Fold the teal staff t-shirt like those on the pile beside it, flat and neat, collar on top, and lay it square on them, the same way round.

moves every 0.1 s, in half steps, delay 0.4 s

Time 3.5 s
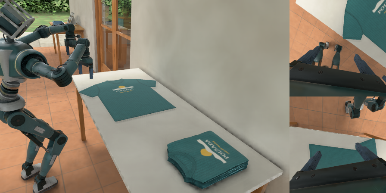C526 R405620565500600500424500565110e393595498 L360609640500600500576500435110e294570673

hold
B501499498
B504495494
B509489489
B513483483
B516477478
B520473473
B523470469
B525467466
B526464464
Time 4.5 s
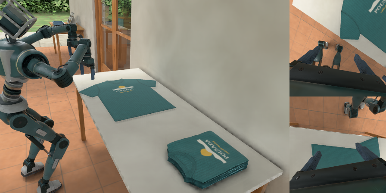C526 R410620561500600500426500567110e396595494 L367609638500600500574500432110e302570672

B527462462
B527462461
B527462462
B527463463
B525465465
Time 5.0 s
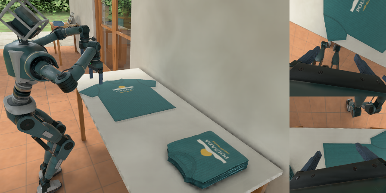C526 R428620544500600500434500576110e406595479 L394609625500600500565500424110e334570667

B523469468
B520473472
B517477476
B514481481
B510487486
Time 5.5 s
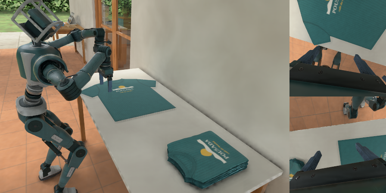C526 R447620520500600500446500584110e416595459 L425610605500600500554500416110e371570655

B506492492
hold
hold
hold
hold
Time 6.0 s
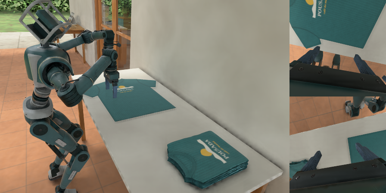C526 R457620505500600500453500588110e420595447 L441610592500600501547501412110e392570646

hold
R516496489502506496500
R532490477501514494500
R543486466501520492500
R551484463500524489500
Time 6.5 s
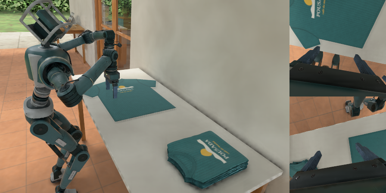C526 R457620504500600500453500588110e421595446 L442609591500600500547500412110e393570645

R558482458501526487500
R563482456502526486500
R566480450502528486500
R568478449502530486500
R570478450502532486500
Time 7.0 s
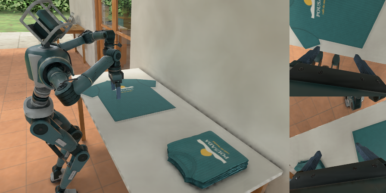C526 R465617498506600500465502594110e419593445 L442609591500600500547500412110e393570645

R570480450502532486500
R567480451500530485500
R565480452500528485500
R559480456501526487500e527508518
R554482461501524487500e520496513
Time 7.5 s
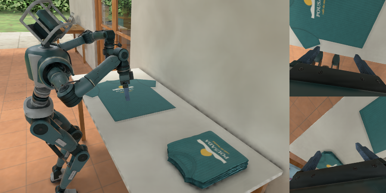C526 R483612485518598499491503600110e422596447 L442609591500600500547500412110e393570645

R548482466499520488500e518498514
R541486472500516491500e518500514
R524492484501510494500e510494507
hold
hold
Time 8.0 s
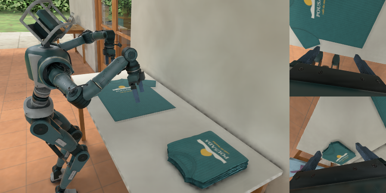C526 R500606472529595494517501599110e429600452 L442609591500600500547500412110e393570645

hold
R497512512500504500500 L495510515500508500500
R491522525501508503495 L489520530500516500495
R487530536502512505500 L485528544500520500500
R487532540504512506496 L484532547500522500496
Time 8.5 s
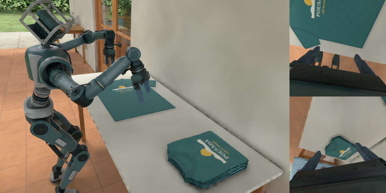C526 R505605468533594492525500597110e431599454 L442609591500600500547500412110e393570645

R486536542505514504500 L481534553500526500500
R484540546505514504497 L480536557500528500497
R483544549504516506500 L478540560500528500500
R484546552504516506496 L478542565500530500496e463528554
R482548556504516506500 L477544568500534500500e456526555
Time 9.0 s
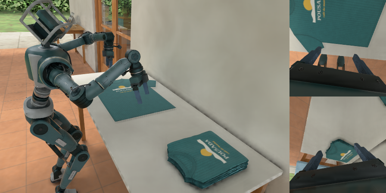C526 R503610475530595491532499595101e431600453 L439615599500600500534500406101e390575653

R481548557506518507495 L474546569502534501495e453528553
R481550559506520507500 L473548571502534501500e452532549
R480552561506520507496 L474548574500536500496e449530546
R479554563506518507500e514518517 L473550576500538500500
R479552563506518507495e517516521 L473550576502538501495
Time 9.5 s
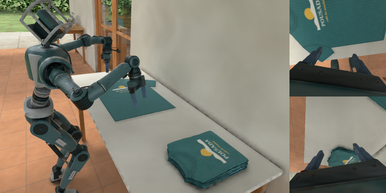C526 R498622488524597491545497589094e431603454 L433625615500600500507500400094e380582668

R479552563504520506500e518520523 L473550576502538501500
R481554564506520507496 L473550576500538500496
R481554564506520507500 L473550576500536500500
R480554561506518507496e516518524 L472550573500536500496
R481552559506518507500e516514524 L473548571502536501500
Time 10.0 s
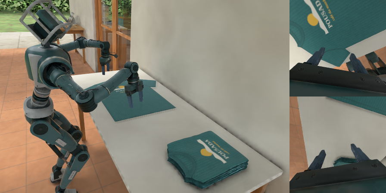C526 R493636505516598492561496579080e435609459 L426639635500600500473500404080e366590680

R481548559506518507496 L475546572503536499496
R481548557504518506500 L476544570500534500500
R482546556505518504497 L476542566500532500497
R484544552505516504500 L478540560500530500500
R485542548504514506497 L480540557500528500497
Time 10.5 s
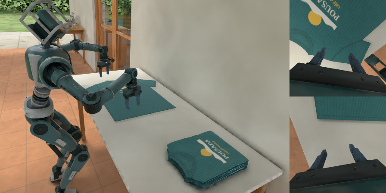C526 R487651521509599494574497567072e440614466 L418652654500600500442500418072e351597688

R485538544504514506500 L480536555500526500500
R486536542505512504500 L483532549502526501500
R488530536505512504500 L483528543502522501500
R491526531503510503500 L487524536500518500500e484500502
R494514519 L492514523
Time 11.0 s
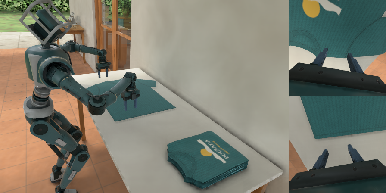C526 R483663535503600497584499555062e443622474 L412663671500600499421500438062e339602690

R497504507500502500503 L499504508501504498503
hold
R501500498500500500495 L501500498500500500495
hold
R500500500
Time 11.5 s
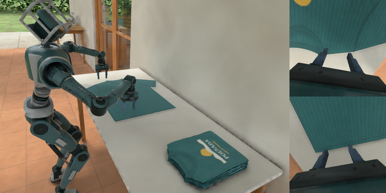C526 R480670544500600500588500547062e444626480 L408670682500600500412500453062e335603691

hold
hold
hold
R500508500 L498506499
R502514501 L498514499
R502520501 L498520499
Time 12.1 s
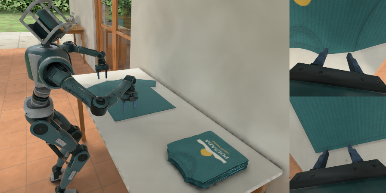C526 R480670544500600500589500546060e444627480 L408670682500600500411500454060e335603691

R504522502 L500524500
R504526500 L499526502
R504528500 L498526499
R502526501 L498526499
R501524503 L498524499
R504522502 L500522500
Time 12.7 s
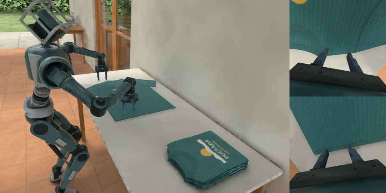C526 R480674544500600500589501546060e444628480 L408674682500600500411500454060e335604691

R504518502 L500518500
R502510501
L500502500
hold
hold
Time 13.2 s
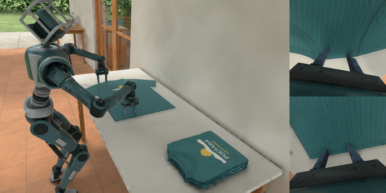C526 R481681544500600499589501546060e443630481 L407681682500600500411500454060e335607690

R500502500 L500502500
R498504499 L500504500
R498506499 L500506500
L500506500
R500502500
hold
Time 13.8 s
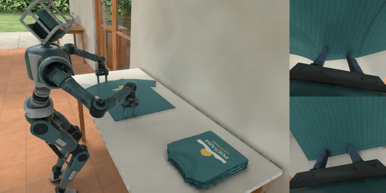C526 R481682544500600500589500546060e443630481 L407682682500600500411500454060e335607690

hold
hold
hold
L497502501
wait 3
R500502500 L500504500
L500506500
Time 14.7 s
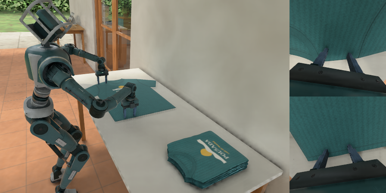C526 R481683544500600500589500546060e443630481 L407683682500600500411500454060e335608690

L500508500
hold
hold
R500502500500500500490 L500506500500500500490
R500502500500500500490 L500504500500500500490
R500502500500500500490 L500504500500500500490
L499504502500500500496
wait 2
R500502500500500500490 L498504499502500501493
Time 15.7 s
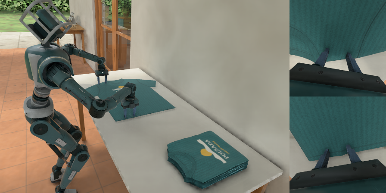C526 R481683544500600500589500546050e443631481 L407683682500600500411500454051e335608690

R500502500500500500490
hold
R500502500500500500504
R500502500500500500496 L500504500500500500494
hold
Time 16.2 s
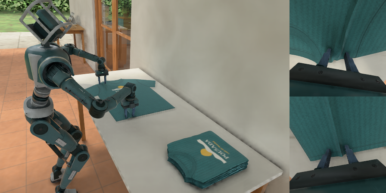C526 R481683544500600500589500546039e443631481 L407683682500600500411500454040e335608690

hold
hold
R502502501500500500493 L499504502500500500494
hold
hold
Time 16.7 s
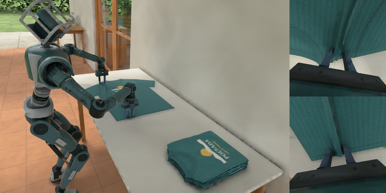C526 R481683544500600500589500546035e443631481 L407683682500600500411501454035e335608690

R500502500
R500502500500500500494 L500504500499500502493
hold
hold
hold
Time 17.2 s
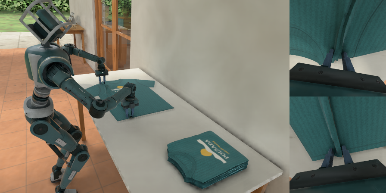C526 R481683544500600500589500546028e443631481 L407683682501600500411501454029e335608690

R502502501500500500494 L500504500500500500494
hold
R500502500500500500493 L500504500500500500493
hold
hold
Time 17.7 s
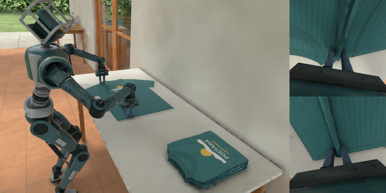C526 R481683544500600500589500546018e443630481 L407683682500600500411500454018e335608690

R500502500500500500496 L499504502500500500497
hold
hold
hold
hold
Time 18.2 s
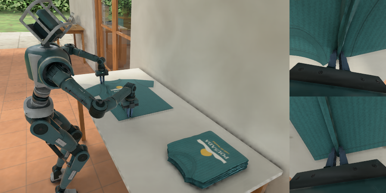C526 R481683544500600500589500546007e443630481 L407683682500600500411500454007e335608690

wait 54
R502488501 L500492500
R501474498 L497476501
R501462498 L499462502
R501458498 L499454502
R501452498 L500452500e497478503
R499448497 L498448499e497476503
R499442497 L499444502
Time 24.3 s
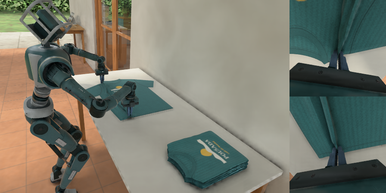C526 R481679544500600500589500546005e443630480 L407680682500600500411500454006e335607690

R500440500 L499440502
R500438500e514460497 L499438502502500501500
R498438499501498498500e513450490 L498436499503500499500
R497436497502500495500e508452486 L498434499502500495500
R497434497503500493500e507452488 L496436498503500493500
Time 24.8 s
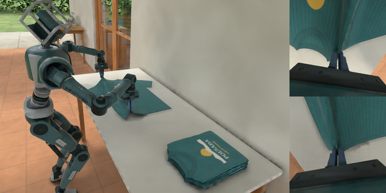C526 R481665544500600500589499546005e445626480 L407666682501600500411500454006e333602691

R497434497502500495500e505460489 L494434499503500493500
R495434498502500495500e504462491 L493434497504500495500
R493436497503500493500e502460490 L493434497504500495500
R492436494503500493500e500460489 L491436496502500495500
R492436494502500495500e499460488 L491438496502500495500
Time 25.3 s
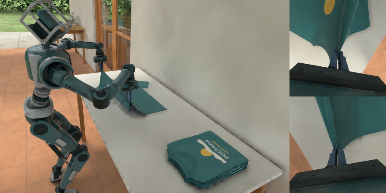C526 R480649544504600502588495546005e448614478 L407649682505600502411505454006e330597691

R492440494502500495500e500456491 L491442496502500495500
R491444496502500495500e498460490 L491444496502500495500
R490446493502500495500e497472492 L488448497504500495500
R492448494502498495500e496472494 L489450495504500495500e494488499
R492456494502500496500e496472494 L490456493502500496500e496488498
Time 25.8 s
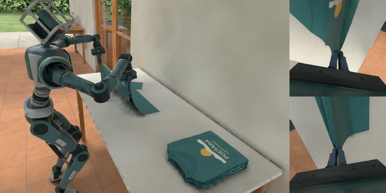C526 R478631543510599505588489546005e448604475 L405632681510599505412511454006e327592691

R491462496502500496500e497478497 L491462496502500496500
R493468497e497480497 L495468498
R497480497501500498500e497486497 L496482498
Re497490497 L500492500
R500500500
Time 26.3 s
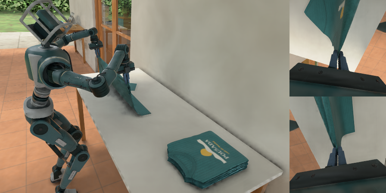C526 R476618542514599508588484546005e447595473 L402618679514599507412516454006e325589691

hold
hold
hold
hold
hold
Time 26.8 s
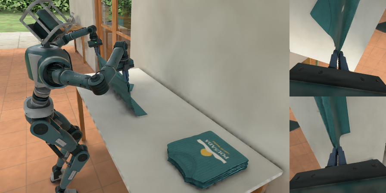C526 R475615541515598508587483546005e447592472 L401615679515599508413517455006e325587691

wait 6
R497486497501500498500 L496486498502500496500
R495470496502500495500 L493472497502500495500
R492460494503500493500e492476492 L489460495505500493500
R490458493504500491500e490474489 L487458494506500492500
R486454492504500491500e491482490 L485454494504500491500
R484450493504500491500e491476492 L484450493504500491500
